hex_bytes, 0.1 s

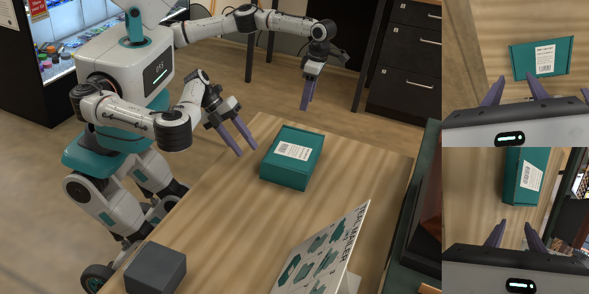R 108 798 1066, 61 74 -27, 68 -67 -30, 52. L 320 744 1270, -5 100 1, -41 -1 -91, 60. Base. Camera 939, 2 60 80, 100 -4 0

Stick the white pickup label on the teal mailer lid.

7F88038078008008008828047F67F7800800800885800800800
